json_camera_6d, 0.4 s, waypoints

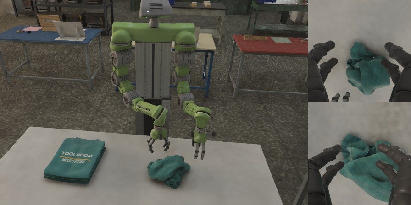R 25 276 1539, -2 86 52, 98 -9 18, 64, tips 18 -40 147, 18 40 147, -18 40 147, -18 -40 147. L 254 282 1486, -2 86 51, 0 51 -86, 90, tips 18 53 147, 18 -53 147, -18 -53 147, -18 53 147. Base. Camera 1160, 1 -86 -51
{"right": {"position": [0.025, 0.276, 1.539], "rotation": [-0.201, -0.509, 0.837, 0.979, -0.086, 0.183], "gripper": 0.064, "thumb": [0.018, -0.040, 0.147], "index": [0.018, 0.040, 0.147], "middle": [-0.018, 0.040, 0.147], "ring": [-0.018, -0.040, 0.147]}, "left": {"position": [0.254, 0.282, 1.486], "rotation": [1.000, 0.019, 0.006, -0.004, 0.515, -0.857], "gripper": 0.090, "thumb": [0.018, 0.053, 0.147], "index": [0.018, -0.053, 0.147], "middle": [-0.018, -0.053, 0.147], "ring": [-0.018, 0.053, 0.147]}, "base": [0.000, 0.000, 0.000]}

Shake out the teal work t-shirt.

{"right": {"position": [0.036, 0.304, 1.547], "rotation": [-0.146, -0.509, 0.848, 0.989, -0.063, 0.133], "gripper": 0.046, "thumb": [0.018, -0.033, 0.146], "index": [0.018, 0.031, 0.146], "middle": [-0.018, 0.031, 0.146], "ring": [-0.018, -0.031, 0.146]}, "left": {"position": [0.254, 0.281, 1.487], "rotation": [1.000, 0.019, 0.007, -0.004, 0.515, -0.857], "gripper": 0.090, "thumb": [0.018, 0.054, 0.147], "index": [0.018, -0.053, 0.147], "middle": [-0.018, -0.053, 0.147], "ring": [-0.018, 0.053, 0.147]}, "base": [0.000, 0.000, 0.000]}
